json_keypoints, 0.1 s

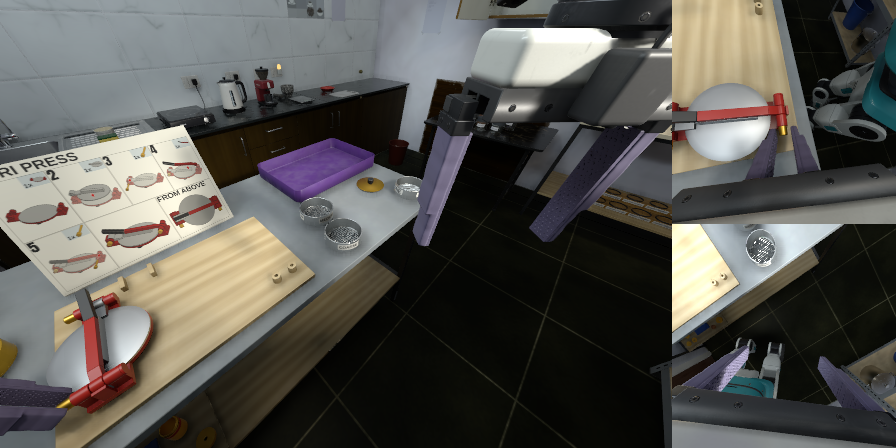R 328 -177 314, 0 0 -100, 0 -100 0, 128. L 243 401 68, 8 -48 -88, -75 -61 26, 26. Base. Camera 154 -4 480, 75 -4 -66, -5 -100 0
{"right": {"points": [327.9, -176.8, 434.3, 328.1, -102.6, 314.4, 327.9, -250.6, 314.1]}, "left": {"points": [232.7, 458.6, 172.9, 225.6, 387.6, 73.8, 260.0, 415.3, 62.0]}, "base": [0.0, 0.0, 0.000]}

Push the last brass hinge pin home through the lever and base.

{"right": {"points": [327.6, -176.9, 434.4, 327.9, -102.7, 314.5, 327.7, -250.7, 314.3]}, "left": {"points": [226.1, 468.0, 210.9, 204.1, 384.8, 116.9, 268.5, 436.8, 94.8]}, "base": [-0.1, 0.0, 0.000]}
